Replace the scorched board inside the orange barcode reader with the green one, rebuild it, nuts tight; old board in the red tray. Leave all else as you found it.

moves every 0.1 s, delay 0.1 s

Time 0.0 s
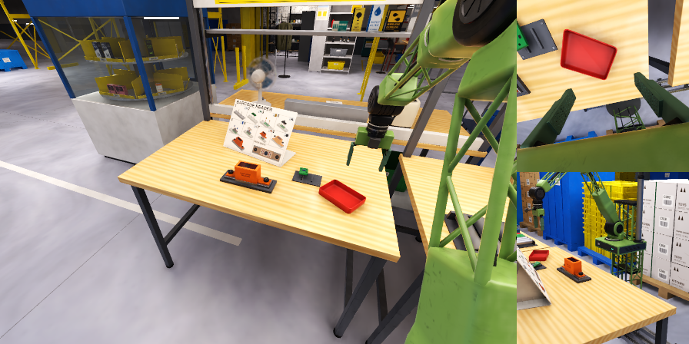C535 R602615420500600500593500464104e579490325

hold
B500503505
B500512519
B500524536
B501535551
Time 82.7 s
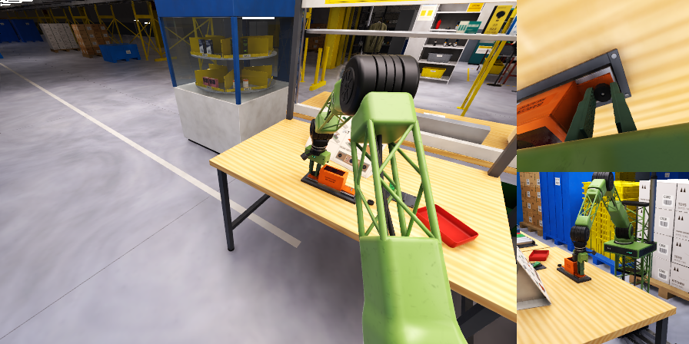C535 R570659466500600500425500566025e565529372

R500500500500472500500
R500500500500488500500
R500500500500497500500
hold
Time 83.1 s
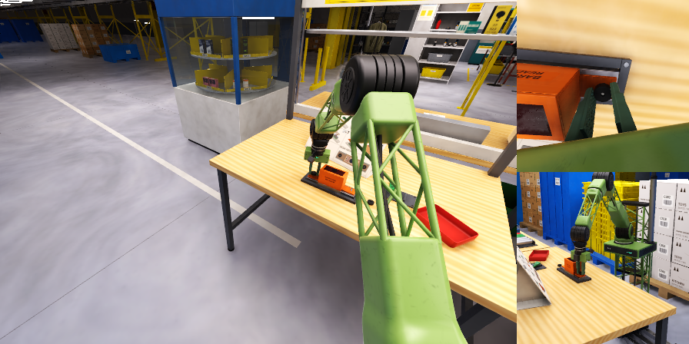C535 R570659466500600500405500532025e565529372

R500500500500500500510
hold
hold
hold
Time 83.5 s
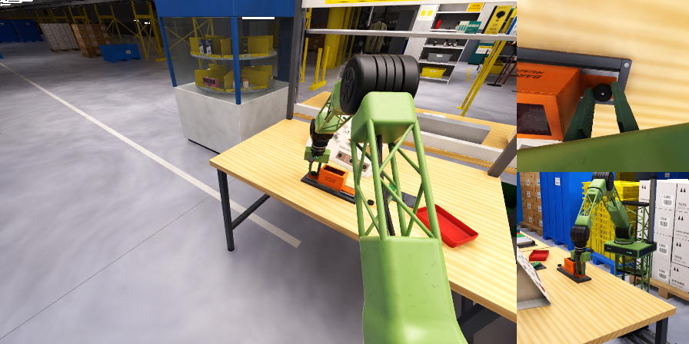C535 R570659466500600500405500531033e565529372

hold
R500500500500511500500
R500500500500527500500
R500500500500536500500
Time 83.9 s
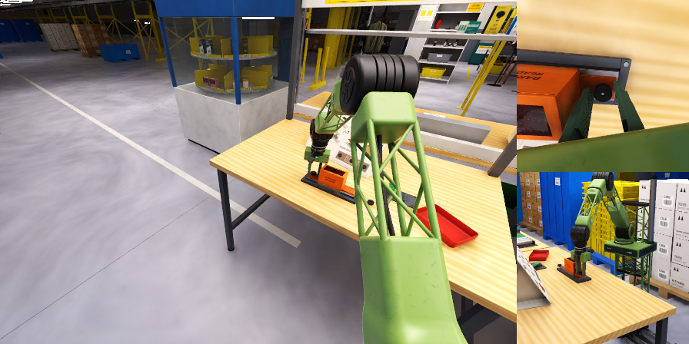C535 R570659466500600500407500537035e565529372

R500500500500539500500
R500500500500540500500
R500500500500540500500
R500500500500540500500
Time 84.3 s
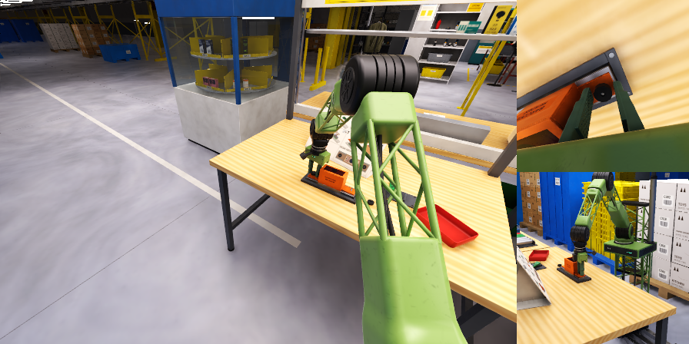C535 R570659466500600500443500582035e565529372

R500500500500539500500
R500500500500539500500
R500500500500540500500
R500500500500540500500
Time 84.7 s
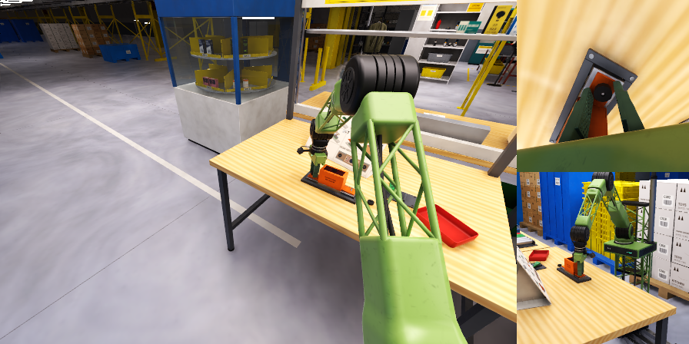C535 R570659466500600500500500600035e565529372

R500500500500540500500
R500500500500540500500
R500500500500539500500
R500500500500539500500
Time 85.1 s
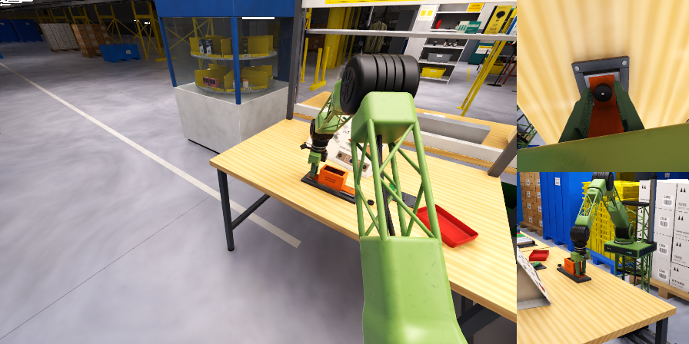C535 R570659466500600500558500582035e565529372

R500500500500540500500
R500500500500540500500
R500500500500539500500
R500500500500539500500
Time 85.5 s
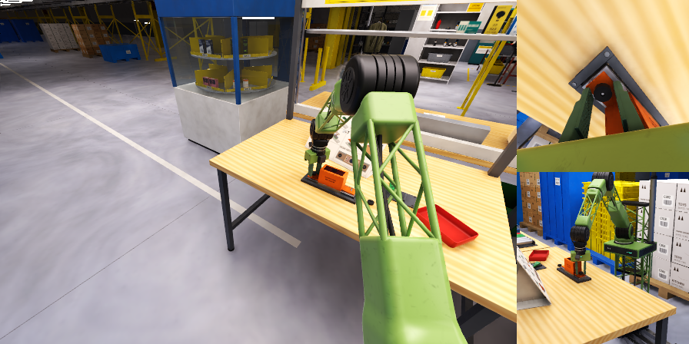C535 R570659466500600500594500534035e565529372

R500500500500540500500
R500500500500540500500
R500500500500540500500
R500500500500540500500
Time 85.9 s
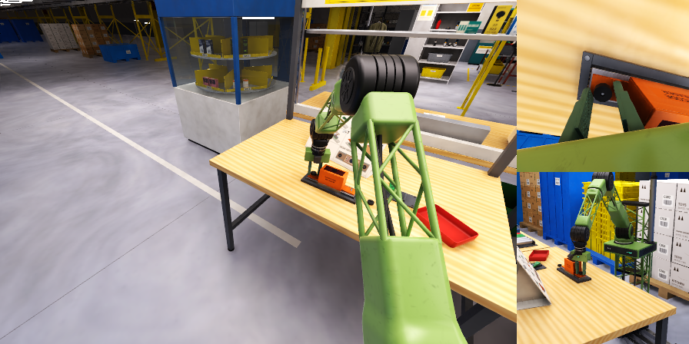C535 R570659466500600500597500475035e565529372

R500500500500539500500
R500500500500539500500
R500500500500540500500
R500500500500540500500
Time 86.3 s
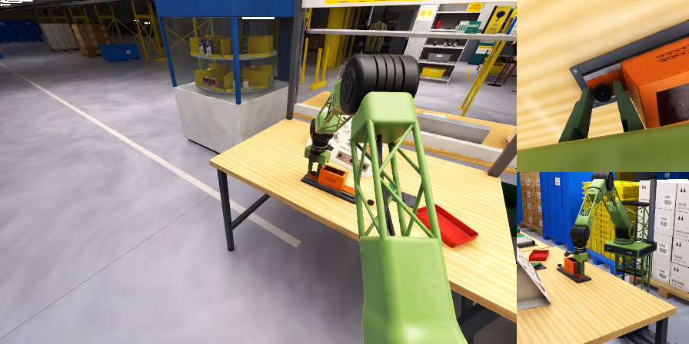C535 R570659466500600500565500424035e565529372

R500500500500540500500
R500500500500539500500
R500500500500539500500
R500500500500539500465
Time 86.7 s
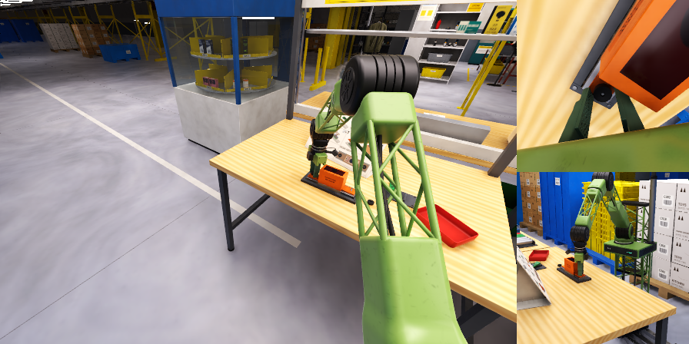C535 R570659466500600500510500400035e565529372

R500500500500529500500
R500500500500513500500
hold
hold
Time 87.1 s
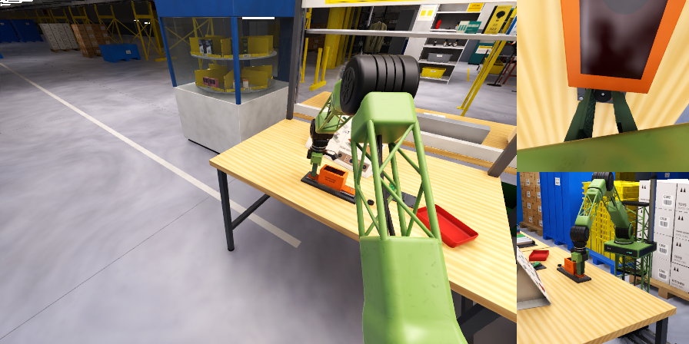C535 R570659466500600500469500405026e565529372

hold
hold
R500500500500489500500
R500500500500472500500
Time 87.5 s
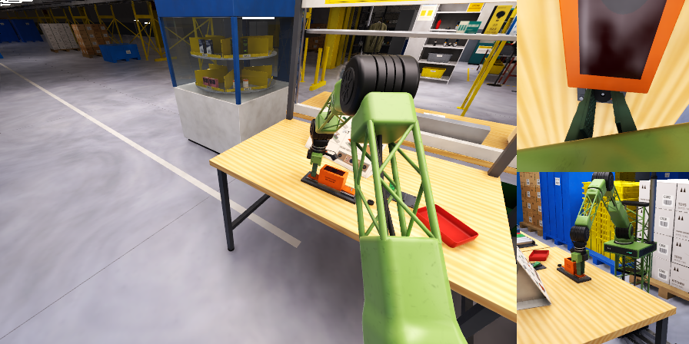C535 R570659466500600500469500405025e565529372

R500500500500462500500
R500500500500460500500
R500500500500460500500
R500500500500460500500
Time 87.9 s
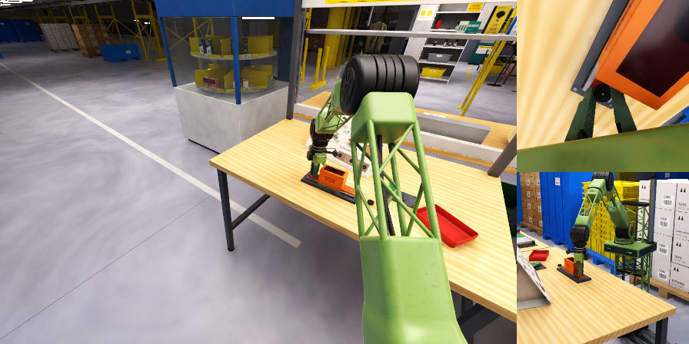C535 R570659466500600500519500402025e565529372

R500500500500459500500
R500500500500459500500
R500500500500460500500
R500500500500460500500
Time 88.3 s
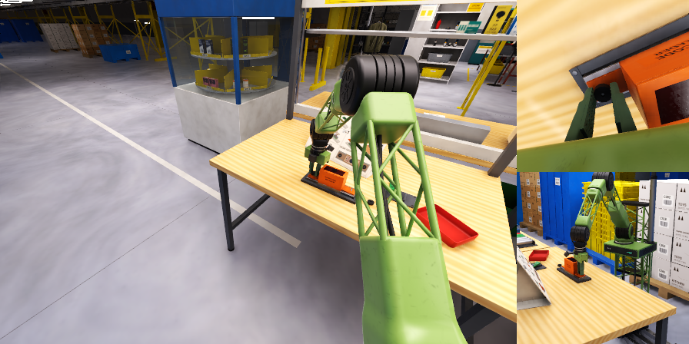C535 R570659466500600500573500431025e565529372

R500500500500459500500
R500500500500459500500
R500500500500459500500
R500500500500459500500
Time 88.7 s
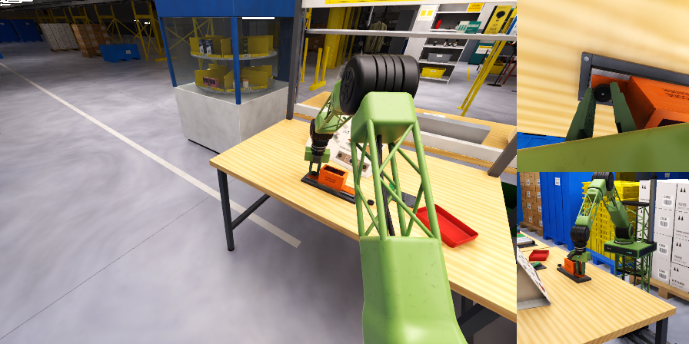C535 R570659466500600500599500486025e565529372

R500500500500460500500
R500500500500460500500
R500500500500459500500
R500500500500459500500
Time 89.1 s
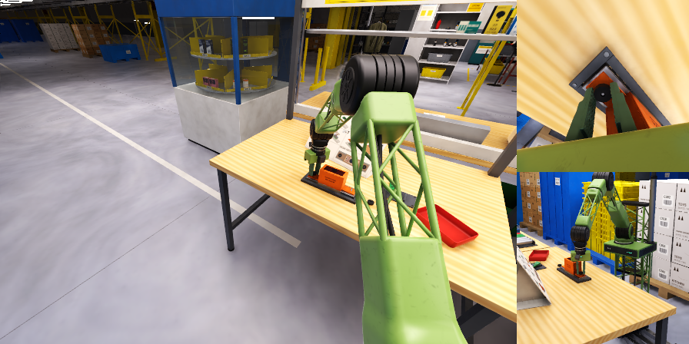C535 R570659466500600500589500546025e565529372

R500500500500460500500
R500500500500460500500
R500500500500459500500
R500500500500459500500
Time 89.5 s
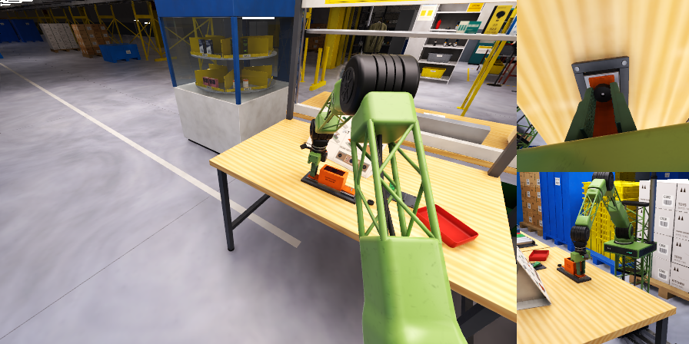C535 R570659466500600500545500589025e565529372

R500500500500459500500
R500500500500460500500
R500500500500460500500
R500499500500459500500
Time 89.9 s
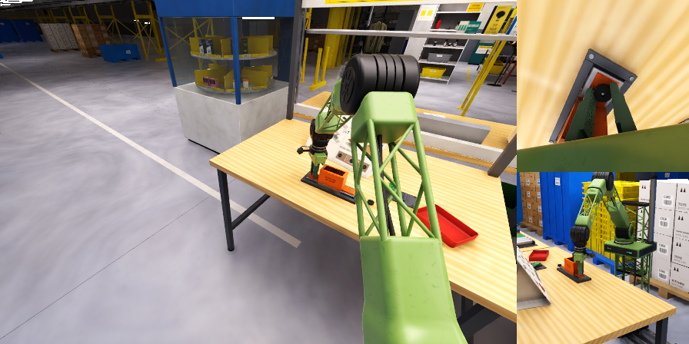C535 R570659466500600500484500599025e565529372

R500499500500459500500
R500498500500460500500
R500498500500460500500
R500498500500464500500
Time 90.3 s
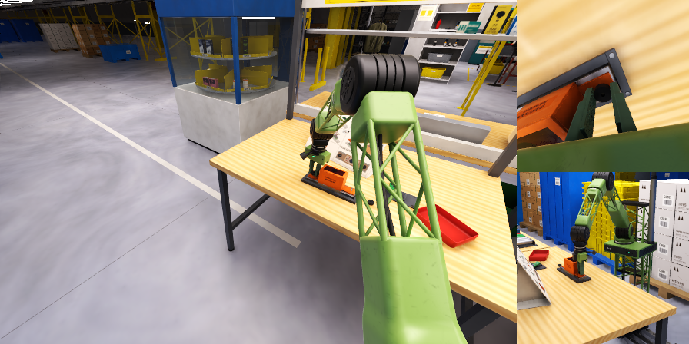C535 R570659466500600500430500571025e565529371

R500499500500480500500
hold
hold
R500495500500500500500
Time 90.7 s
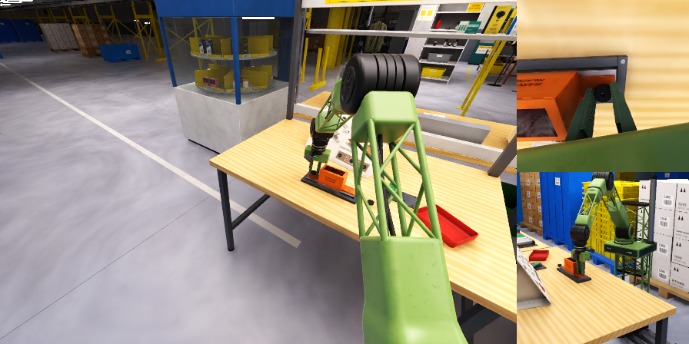C535 R570658466500600500410500544025e565529371

R500488500
R500478500
R500471499500501500500
R499468494500508500500
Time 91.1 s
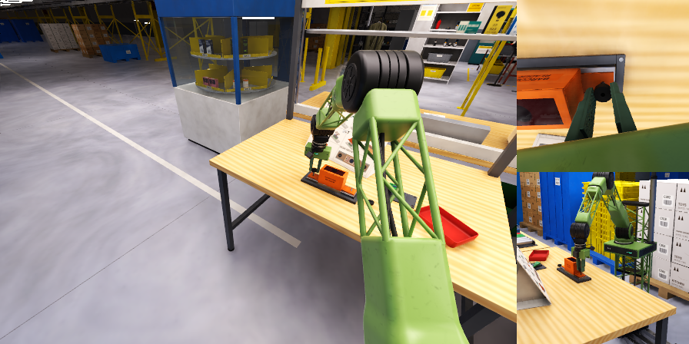C535 R570653466500600500410500544025e565526369

R498469488500517500500
R496482481500528500500
R495496476499536500500
R495503474499539500500
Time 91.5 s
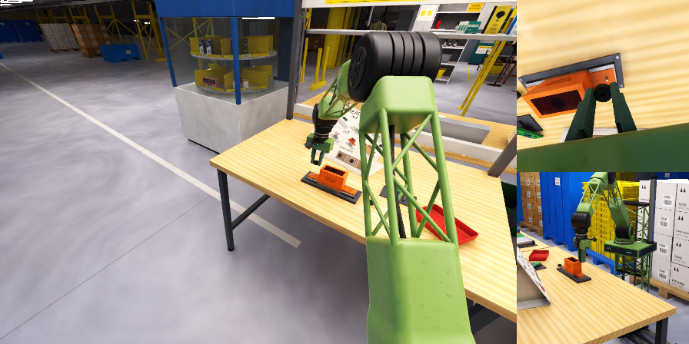C535 R569641461500600501424499566025e564518362

R495503474500540500500
R495504474500540500500
R495505474499540500500
R496505473499540500500
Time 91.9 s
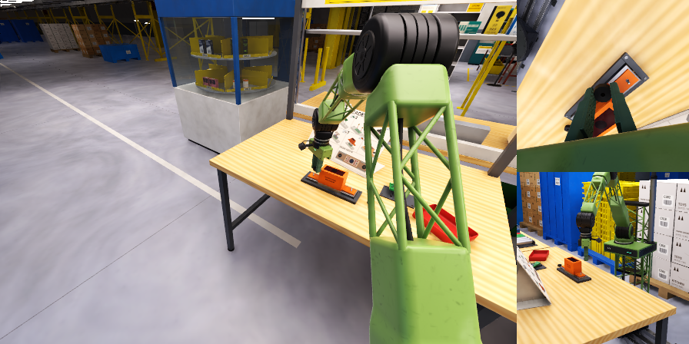C535 R567643449500600501475499597025e563512355

R496507474500539500500
R496517477500534500500
R496527481500528500500
R498534490499517500500
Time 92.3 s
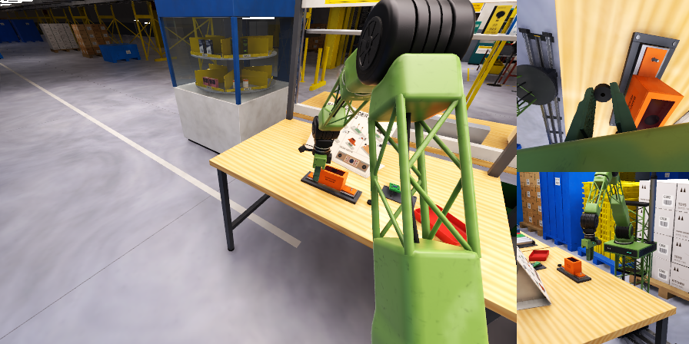C535 R565647438500600501532499595025e561508351

R499534496499507500500
R500532500
R500528500
R500520500
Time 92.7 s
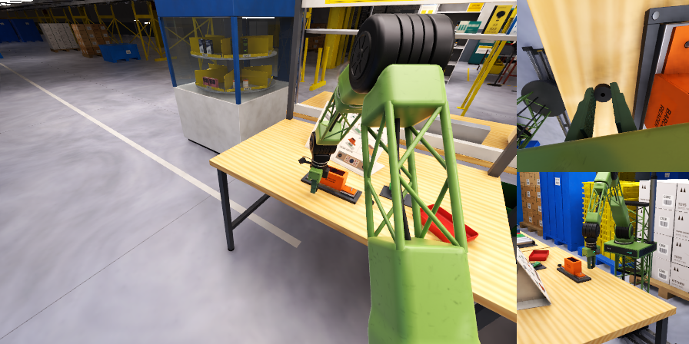C535 R564662435500600499547500588025e561513357

R500512500501500500511
hold
hold
R500500500
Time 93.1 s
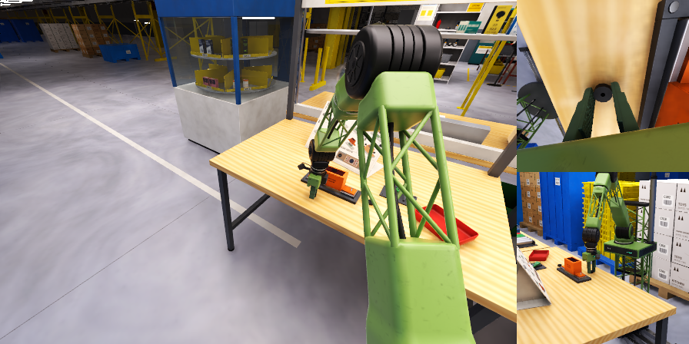C535 R564668435500600500547500588033e561516360

hold
hold
R500496500
R500490500
R500480500
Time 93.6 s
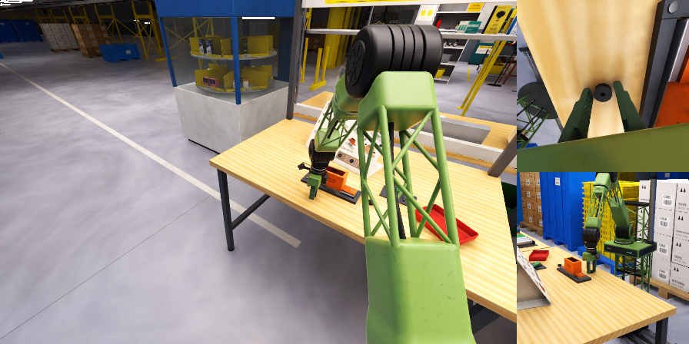C535 R564667435500600500547500588036e561516360

R500471500
R500464500
R501460501500500500536
R505459503
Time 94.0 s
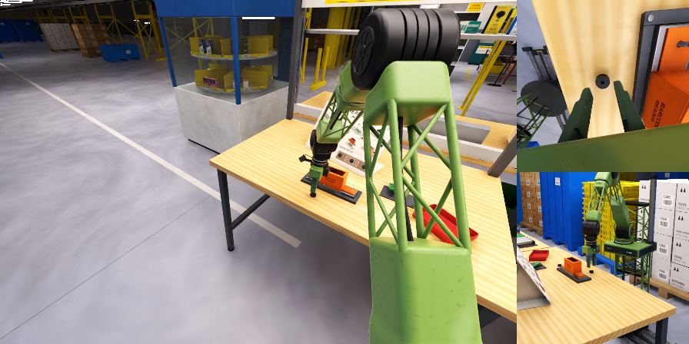C535 R564655435500600501547499588036e561510354

R510459506499502500500
R519463512499504500500
R527467518500506500500
R531471521500507500500
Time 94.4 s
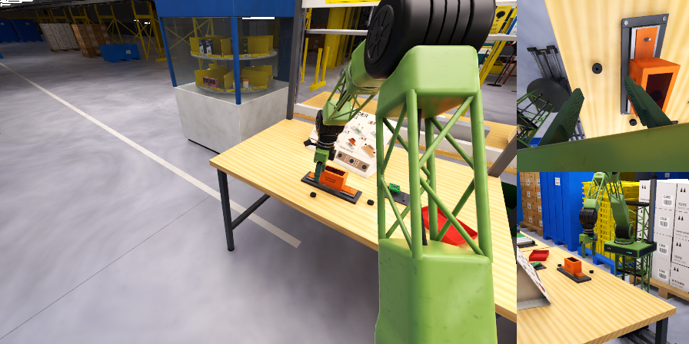C535 R569637438500600500550500587072e564504347

R533474522500508500500
R533484522500508500500
R530496520500507500500
R519513513500504500500
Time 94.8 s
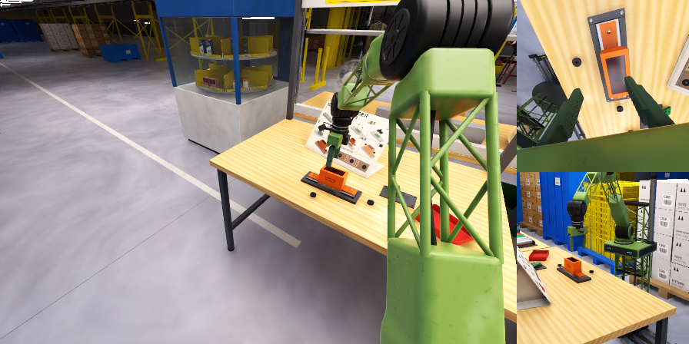C535 R583626448500600500559500580072e571506348

R508526505
R502531501
R500531500
R500530500
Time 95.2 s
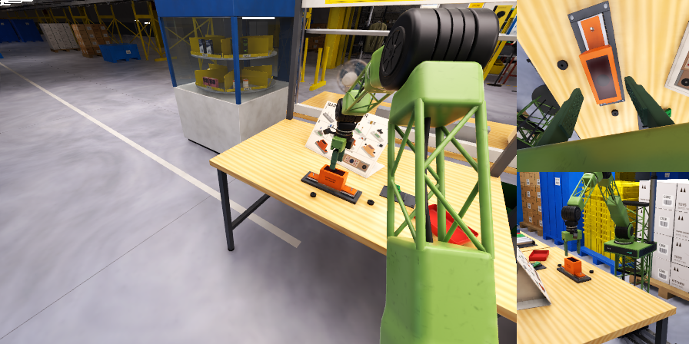C535 R588635451500600499562501578072e574511354

R499526500
R500519500
R500512500
R500505500
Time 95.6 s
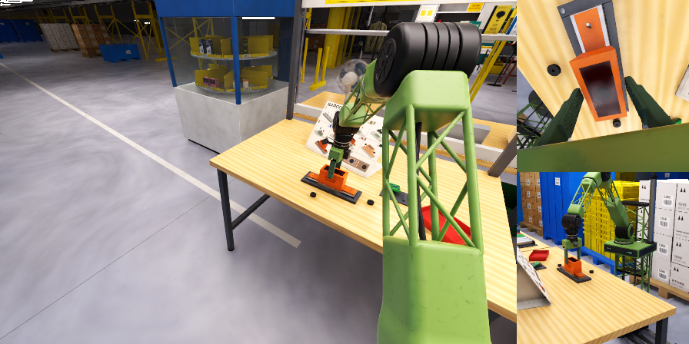C535 R588647451500600499562500578072e575516359

hold
R500500500500500500480
R500500500
hold
